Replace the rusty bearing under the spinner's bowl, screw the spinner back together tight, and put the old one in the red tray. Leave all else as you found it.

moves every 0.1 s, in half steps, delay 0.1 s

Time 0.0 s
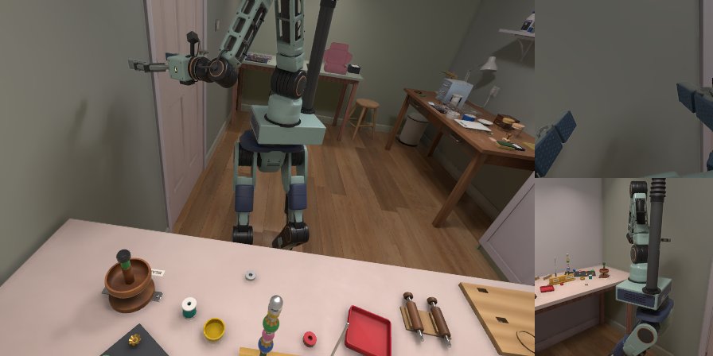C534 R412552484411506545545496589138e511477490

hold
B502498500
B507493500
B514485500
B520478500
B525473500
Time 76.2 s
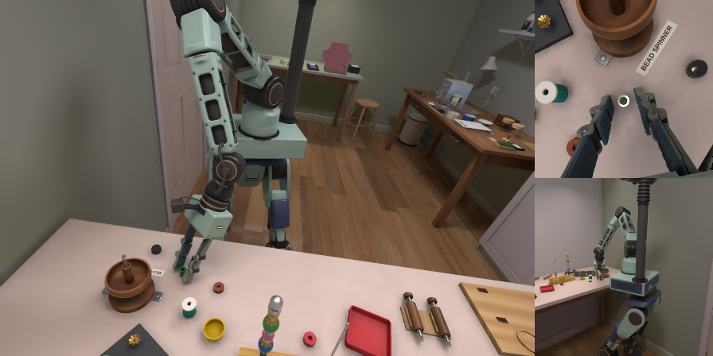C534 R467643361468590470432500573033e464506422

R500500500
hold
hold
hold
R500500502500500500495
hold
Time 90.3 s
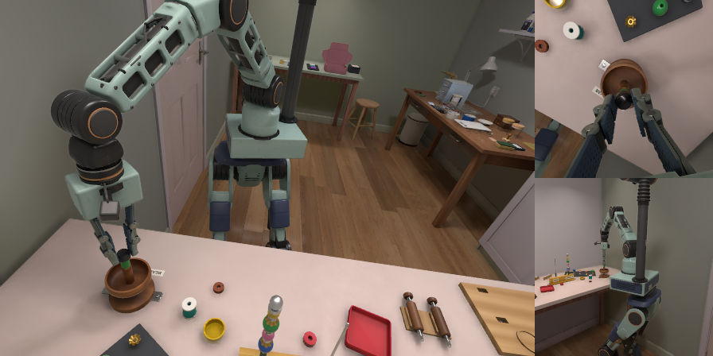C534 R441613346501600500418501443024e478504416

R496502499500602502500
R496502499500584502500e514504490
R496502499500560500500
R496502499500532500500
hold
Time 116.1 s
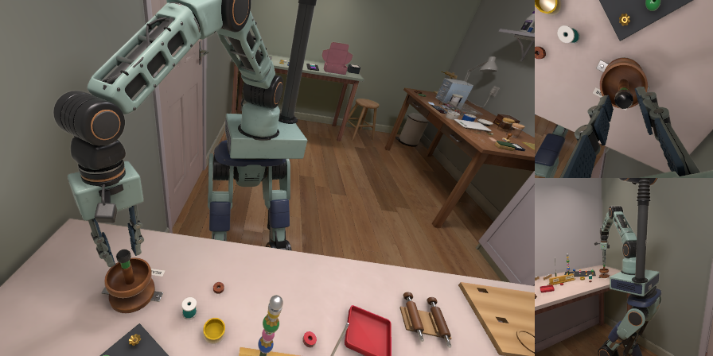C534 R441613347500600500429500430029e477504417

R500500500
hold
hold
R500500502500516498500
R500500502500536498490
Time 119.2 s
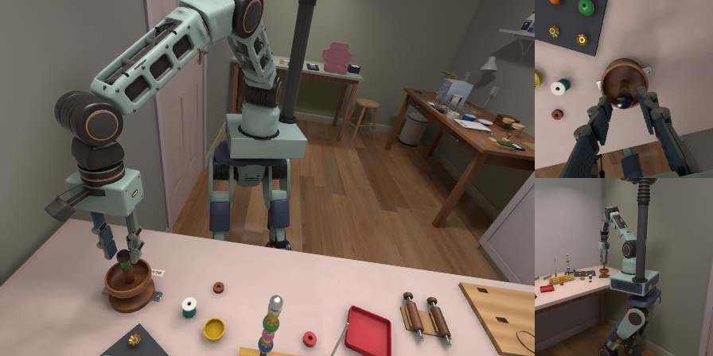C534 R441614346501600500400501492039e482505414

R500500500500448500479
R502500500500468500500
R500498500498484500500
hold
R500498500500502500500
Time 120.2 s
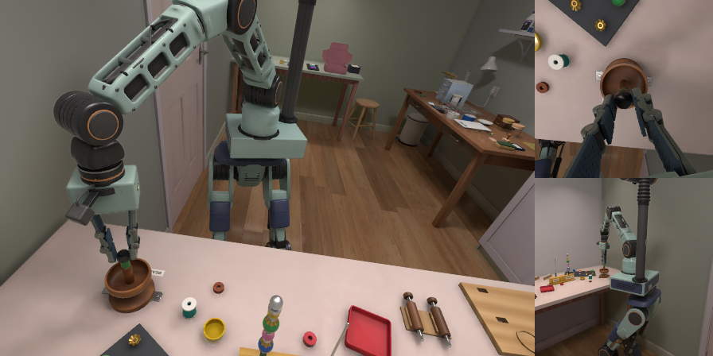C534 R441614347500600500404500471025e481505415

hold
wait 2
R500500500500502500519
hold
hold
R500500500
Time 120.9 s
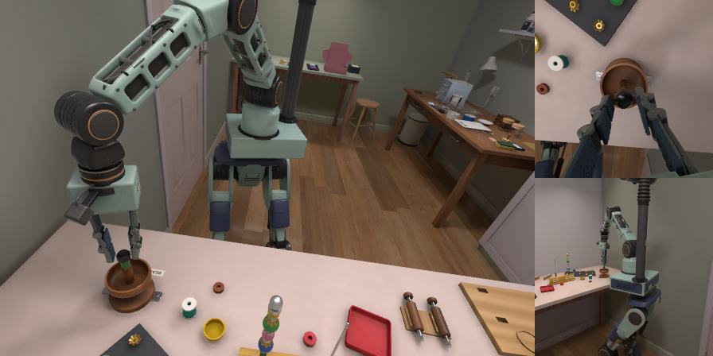C534 R441613347500600500404500472044e481505415

hold
hold
R500500500500500500474
hold
hold
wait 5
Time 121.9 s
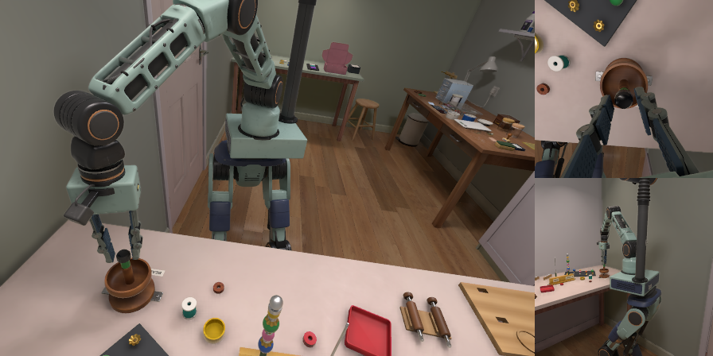C534 R441613347500600500404500472026e481505415

hold
hold
hold
R500500500500500500490
R500500500500508500500
R500500500500526500500
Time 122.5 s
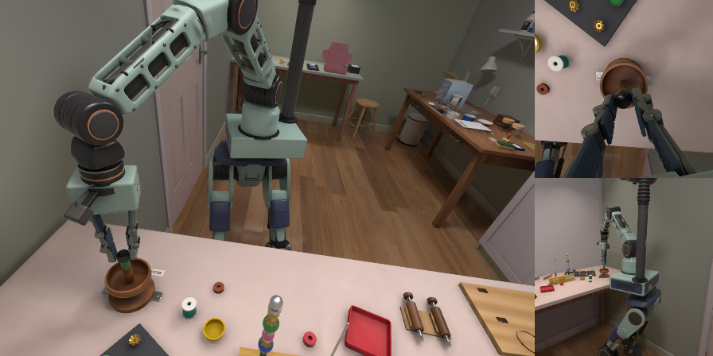C534 R441613347500600500404500474025e481505414

R500500500500536500500
R500500500500536500500
R500500500500526500500
R500500500500514500500
hold
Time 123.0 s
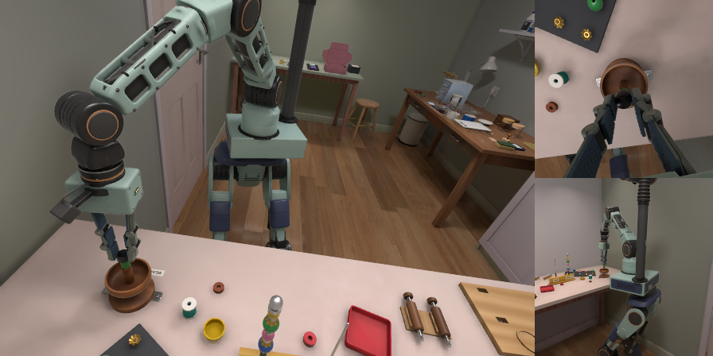C534 R441614346500600500400500498024e483505413

hold
R500500500500518500500
R500500500500532500500
R500500500500524500500
hold
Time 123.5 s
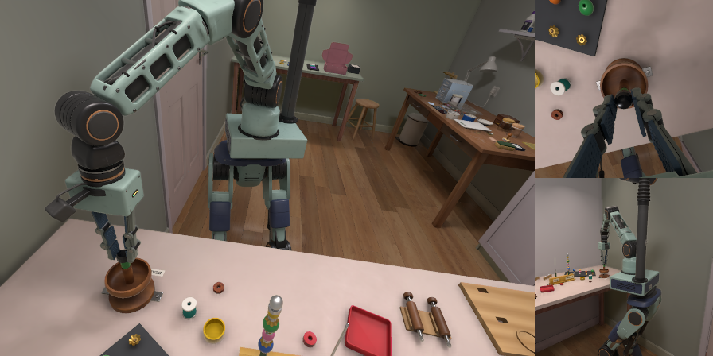C534 R441614346500600500401500511025e484505413

R500500500500504500500
hold
R500500500500504500519
hold
hold
hold
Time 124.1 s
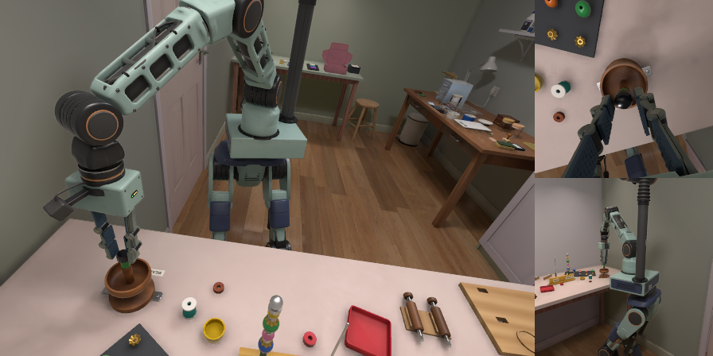C534 R441613346500600500401500513044e484505413

hold
hold
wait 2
R500492500498482500500
R502484501499462502500
R507476502497436505500
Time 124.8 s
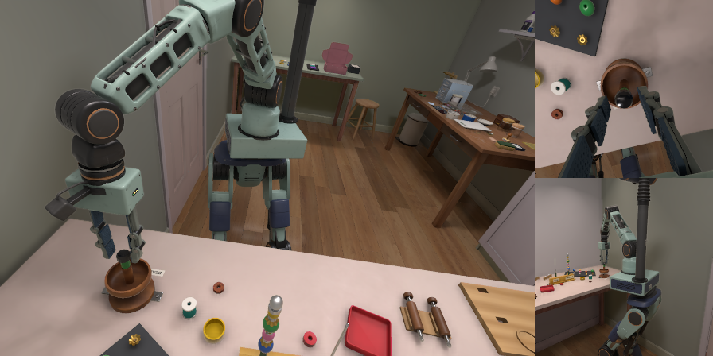C534 R441612347500600499400500500044e484504414

R515472501496412507500
R524478504494400510500
R532488506497398511510e497466538
R538498505499398513500
R536504505499398513500
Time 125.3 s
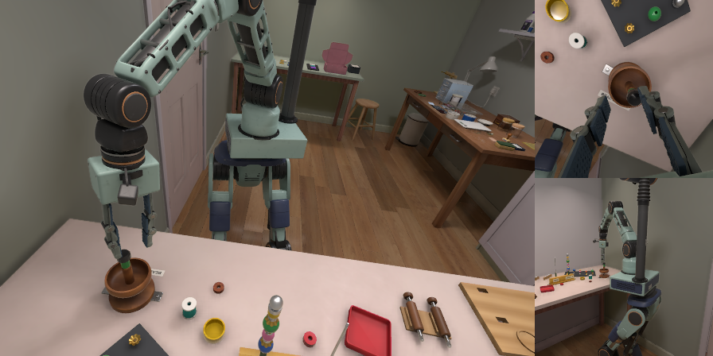C534 R448607348494600492440490421054e484495423

R536510505499398515500
R534514506502400516500
R536518505502400518500
R534518506503400520500
R532518506505400519500
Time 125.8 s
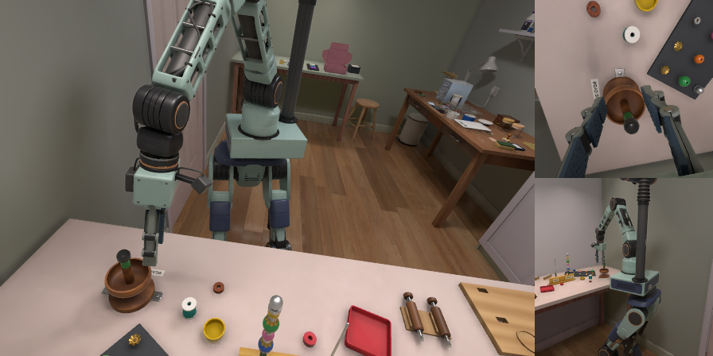C534 R458611349489598485533489406054e484491428

R532518504505400521500e491496513
R532520504508400523500e492498510
R532520506508402525500e497498505
R532522504509402527500
R532522504509400529500
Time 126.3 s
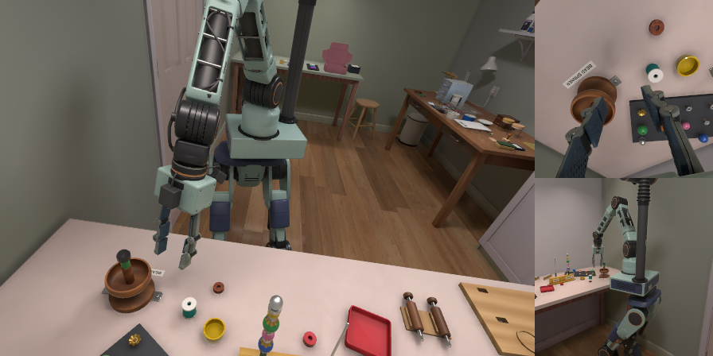C534 R467617350484596478596510474054e484490430

R532522506511402528500
R531522507512404530500
R530522505512406532500
R532524504514404534500
R530524505517404535500e511506487
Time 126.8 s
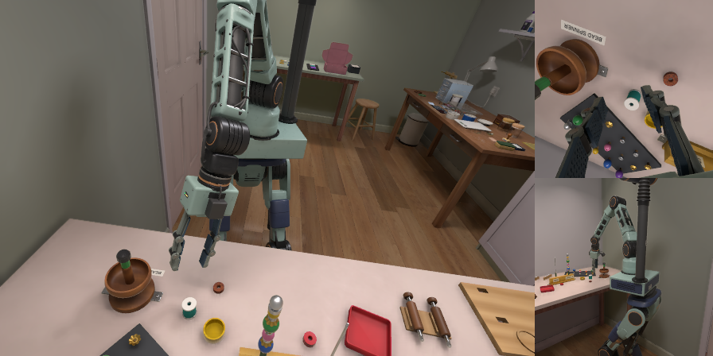C534 R476623352479593472571535561054e487490428

R530524505517406535500e513506486
R530524505515406537500e521506485
R530524505518406539500
R530524505518408539500
R528524505520410540500
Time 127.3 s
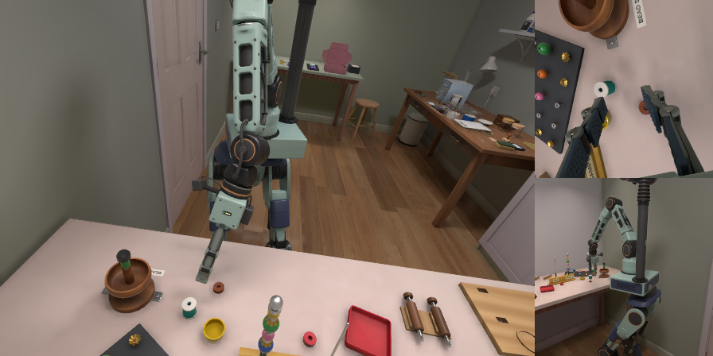C534 R484630353474590465482531593054e492493424

R528524505521412542500
R526522504520416540500
R521518503516434533500
R515512502510458522500
R506506501504480509500
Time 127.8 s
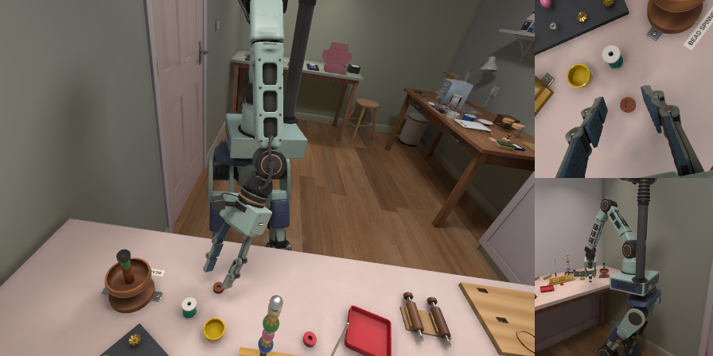C534 R490635354470587460422501562054e499496419

hold
R498500500500500500500
hold
R500502500500502500488
R500508500
R500516500500500500500
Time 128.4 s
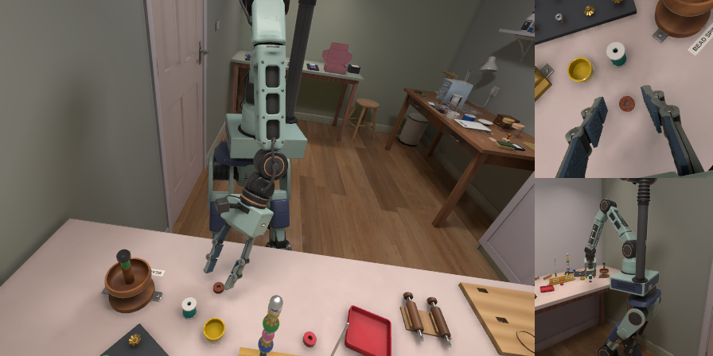C534 R490636354470587460420500560051e499496418

R500528500
R500536502
R500532502
R500520500
R500510500
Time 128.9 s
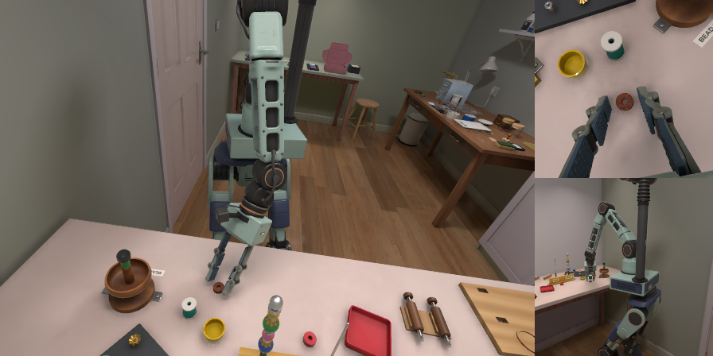C534 R490643354470586460420500560042e498502413

hold
hold
R498500500500500500478
hold
R500500500
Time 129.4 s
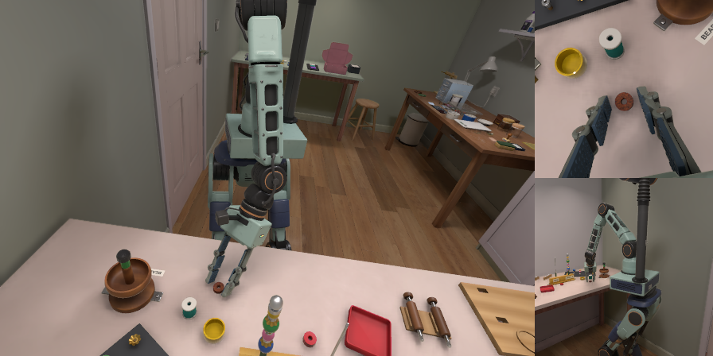C534 R490644354470586460420500560035e498502413

hold
hold
hold
R500500500500500500494
hold
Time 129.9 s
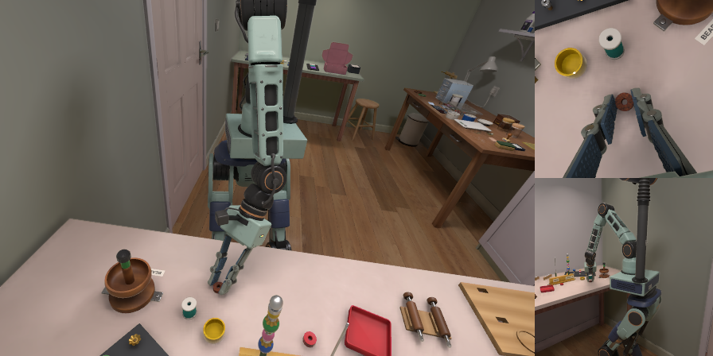C534 R490644354470586460420500560025e498502413

hold
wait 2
R502490500500498500500
R504480499500494500500
R516464496500490500500
R533452490500486500500
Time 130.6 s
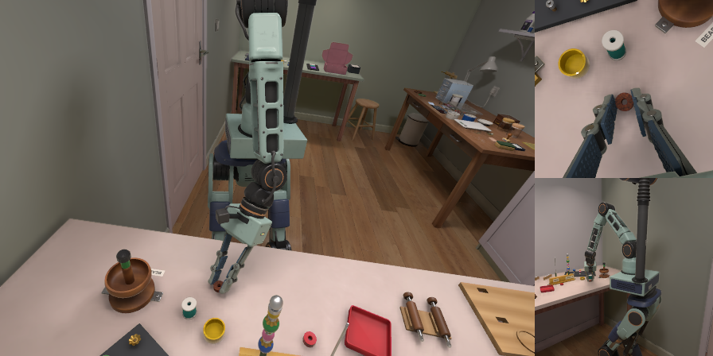C534 R491641354471587459418500558025e499499416

R558448486500482500500
R578452481500478500500
R589460476500476500500e521484519
R598466472500474500500
R600472471500474500500
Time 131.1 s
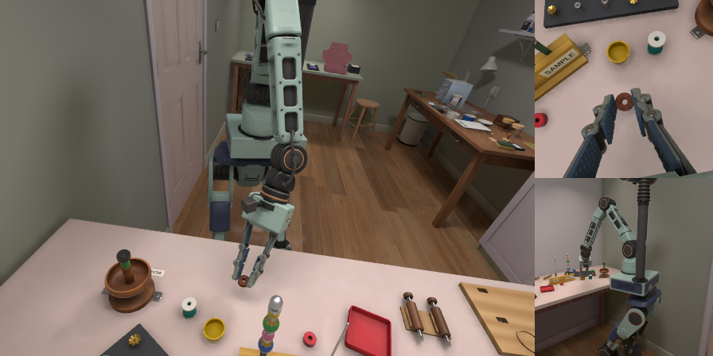C534 R510629349479586454409500541025e506493423

R600476473500474498500
R600484473500474498500
R602488473500474500500
R602492473500474500500
R602494473500474498500
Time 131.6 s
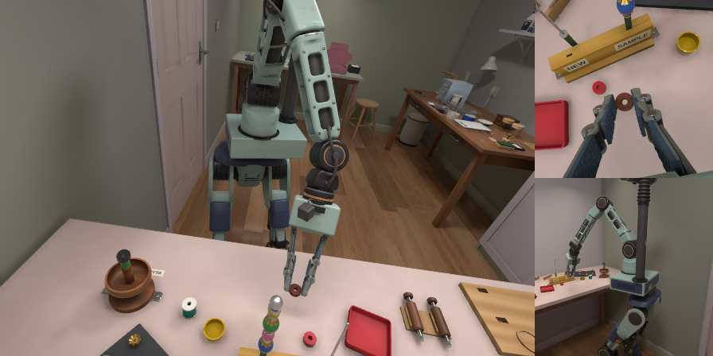C534 R538624342491587451402499517025e512495420

R600498473500474498500
R600504473498474499500
R599512474498476499500
R595518475500476498500
R577524479500478498500
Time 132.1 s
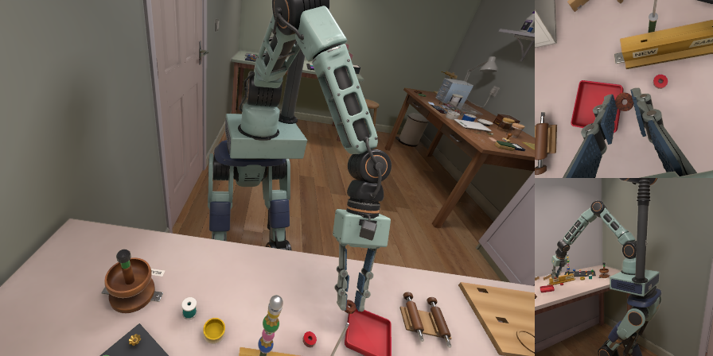C534 R566625335503587450400500494025e519504412

R556528486498482500500e514538472
R533526492498488500500e510528481
R512522497500494498500
R502512500
R500504500
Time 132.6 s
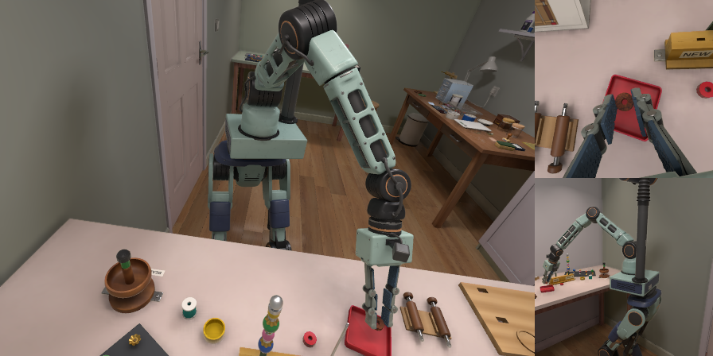C534 R577632332509587451402500482025e521511408

hold
hold
R499508502
R497518503
R497534503
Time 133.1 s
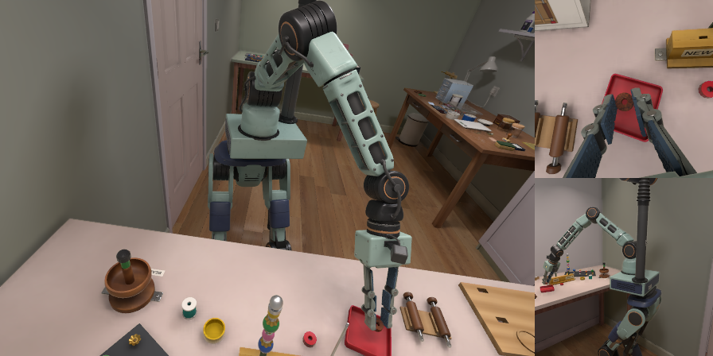C534 R577633332509587451402500482025e522512407

R497544503
R499540502
R500526500
R500512500
hold
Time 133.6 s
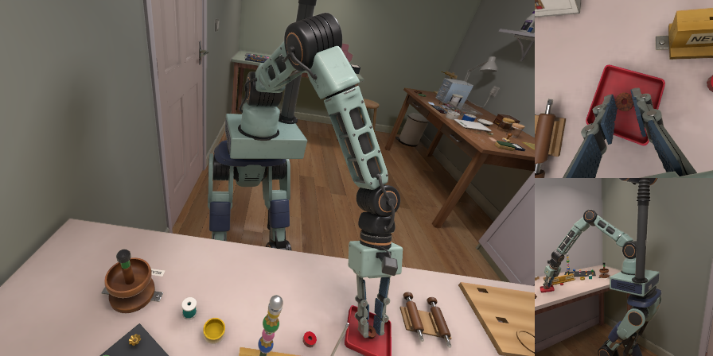C534 R576642333509587451402500482025e525516405

hold
hold
R500504500
R500508500
R500510500
R500510500
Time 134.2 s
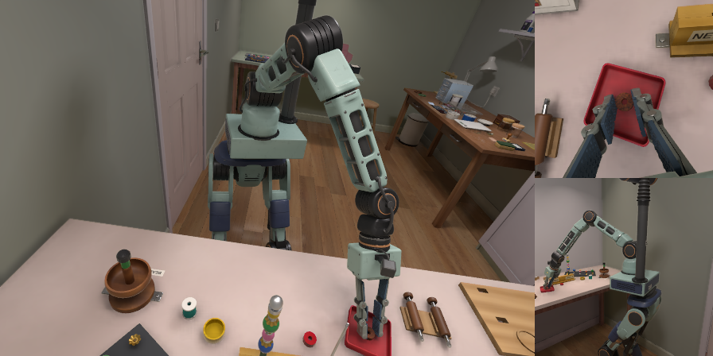C534 R576643333509586451402500482025e526517405

R500500500
hold
hold
hold
hold
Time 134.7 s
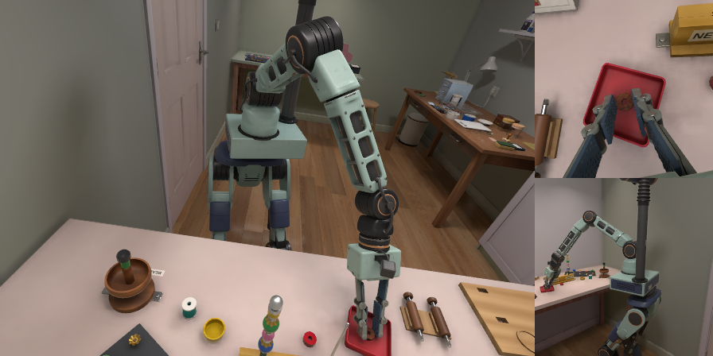C534 R576643333509586451402500482025e525517405

hold
hold
R500498500500500500512
hold
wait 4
R500492500
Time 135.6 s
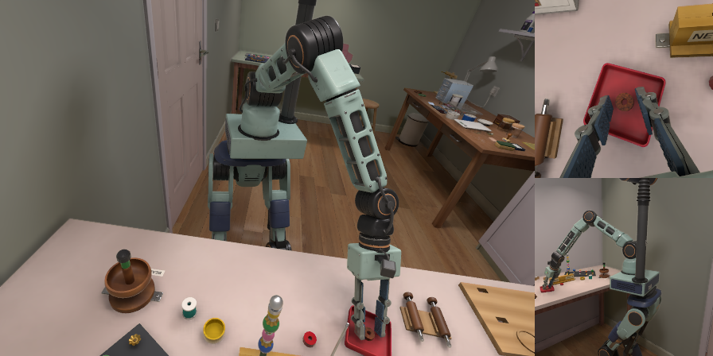C534 R576643333509586451402500482037e525516405

R500482502
R499470504
R498462509
R495452520
R494442532
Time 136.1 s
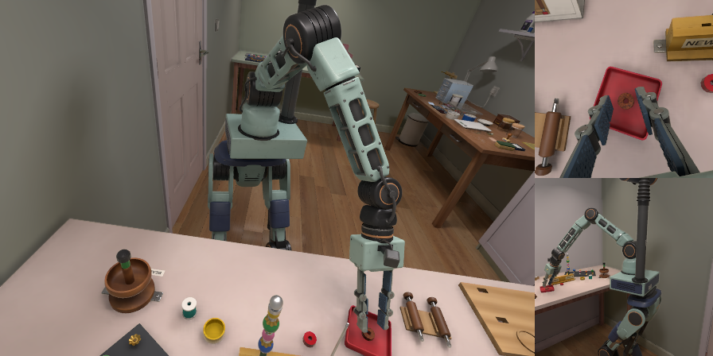C534 R576634335509586451402500482037e523510409

R494430541
R492426543
R492432541
R494446532
R497464521
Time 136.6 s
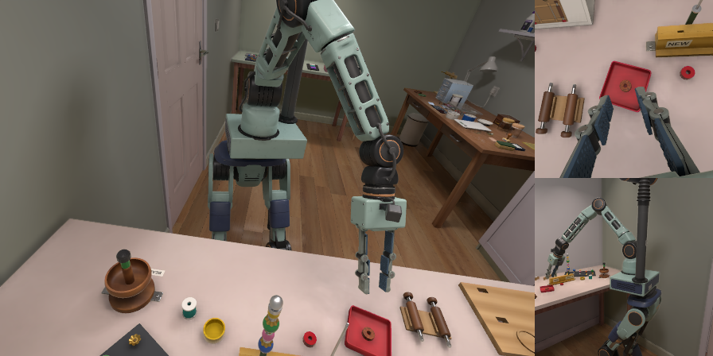C534 R574616346509586450402500482037e518495421

R499480513
R499492504
hold
R500500500
hold
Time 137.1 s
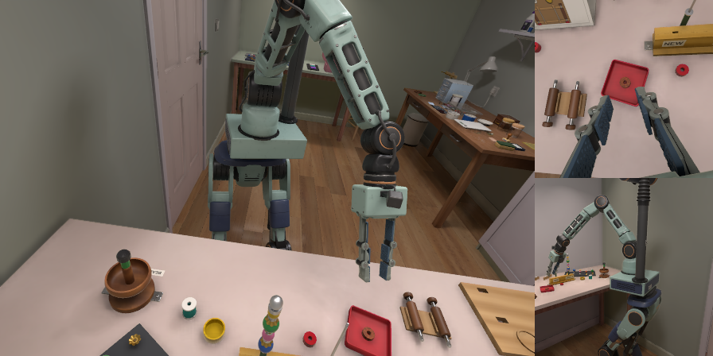C534 R573613347509586451402500482037e517493423

hold
hold
hold
hold
hold
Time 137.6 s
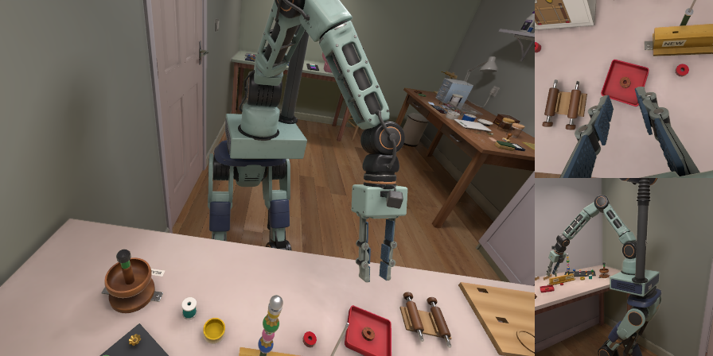C534 R573613347509586451402500482037e516493423

done
